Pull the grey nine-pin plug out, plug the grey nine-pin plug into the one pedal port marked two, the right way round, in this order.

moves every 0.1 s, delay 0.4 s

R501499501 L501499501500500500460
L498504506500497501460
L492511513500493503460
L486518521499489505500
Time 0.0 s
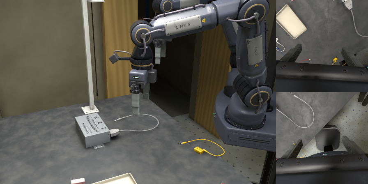C523 R527583533500600500528500596110e597518568 L505595438500600500528500596110e581518445

L482522526499486507500
L481526529499485508460
L481526529500484508470
L480527530500484507500
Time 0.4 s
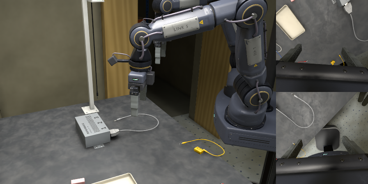C523 R527583533500600500528500596110e597518568 L501599443497600499519501598099e579519446

L480525529499484507500
L480525529499484508500
L480526529500484508500
L480526529500484508500
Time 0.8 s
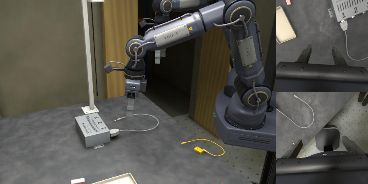C523 R527583533500600500528500596110e597518568 L491612456486599496492503600055e572521449

L480525529499484508500
L484521525499486506500
L488516519500490505500
L493509510500494503500
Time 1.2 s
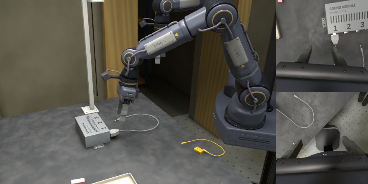C523 R527583533500600500528500596110e597518568 L483623467478597491471502596055e562525457

L498503505
hold
L501498500500500501500
hold
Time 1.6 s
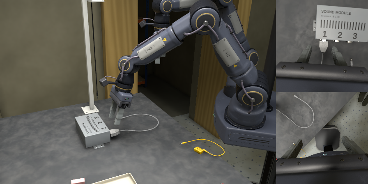C523 R527583533500600500528500596110e597518568 L478630475473595487457500590055e555528466

hold
L500506500
L498517499
L497526499
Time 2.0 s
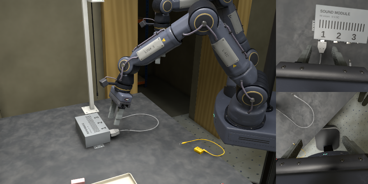C523 R527583533500600500528500596110e597518568 L477630475472595487456500590055e555528466

L497529499
L499526499
L500520500
L501511501
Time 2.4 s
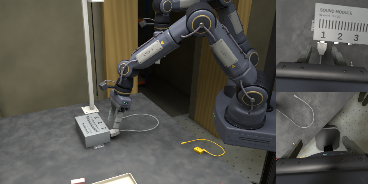C523 R527583533500600500528500596110e597518568 L476637475472595486456500590055e552531467

hold
hold
L501499500500500500460
L501499500500500500460
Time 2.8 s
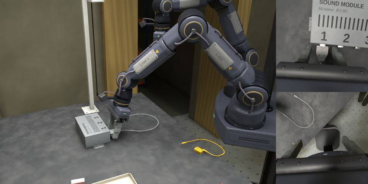C523 R527583533500600500528500596110e597518568 L476646475472595487456500590055e547536469

L501499501500500500460
hold
L501499501500500500460
L501499500500500500462
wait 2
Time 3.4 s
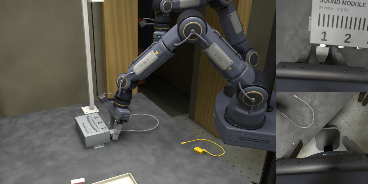C523 R527583533500600500528500596110e597518568 L476646475472595487456500590045e547536469

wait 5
L502498500
hold
hold
hold
L505498502
L508498503
L513498505
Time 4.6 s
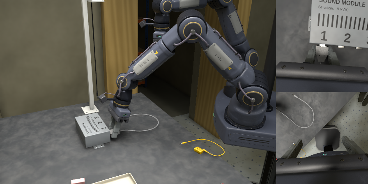C523 R527583533500600500528500596110e597518568 L476646475472595487457500590030e547536469

L517498507
hold
R501500500 L504499502
L501500501
hold
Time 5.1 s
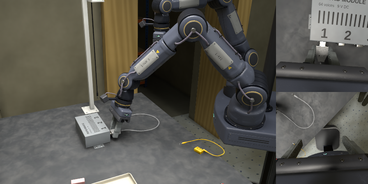C523 R527583533500600500528500596110e597518568 L479646476472595487456500590030e549534470

R502499501
hold
hold
L501499501
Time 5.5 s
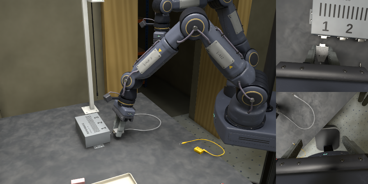C523 R527583533500600500528500596110e597518568 L480646477472595487456500590030e549533470

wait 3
L498498508
L494498515
L491499521
L489499522
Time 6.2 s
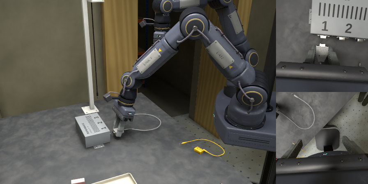C523 R527583533500600500528500596110e597518568 L480646477472595487456500590030e549533470

L489499518
L491499512
L494499504
L496498500
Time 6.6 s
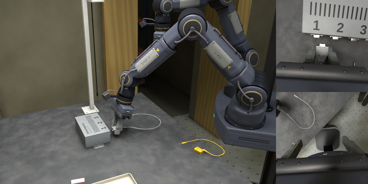C523 R527583533500600500528500596110e597518568 L477646483473595487456500590030e547536475

hold
L500499500
hold
hold
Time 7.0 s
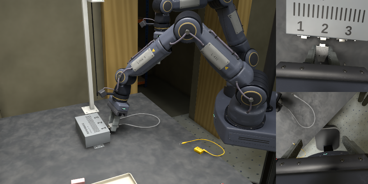C523 R527583533500600500528500596110e597518568 L473646487473595487456500590030e545538476

L500500499
L499501498
L498500499
L498499499
L497499499
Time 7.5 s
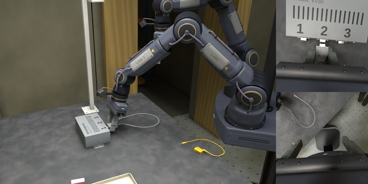C523 R527583533500600500528500596110e597518568 L473646487472595487456500590030e545538476

L496499498
L494499497
L492499496
L491499495
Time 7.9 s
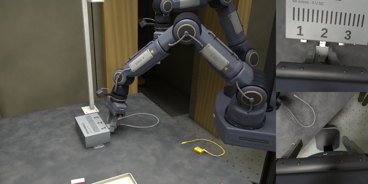C523 R528583533500600500528500596110e597518568 L472646486473595487456500590030e544539476

L491499495
L493499496
hold
L496499497
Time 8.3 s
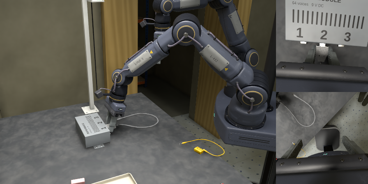C523 R528583533500600500528500596110e597518568 L470646486474596487456500590030e543540475

L499499499
L501499500
L503499501
hold
hold
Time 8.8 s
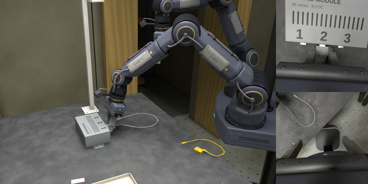C523 R527584533500600500528500596110e597519568 L470646486473595487456500590030e543540475

L503499501500500500525
R501499501
hold
hold
hold
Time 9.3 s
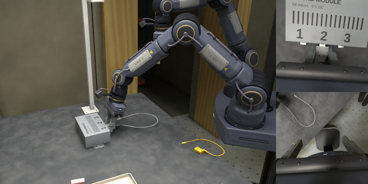C523 R527583533500600500528500596110e597518568 L470646486472595487456500590030e544539476

R501500500
L501497500
L502488501
L504477502
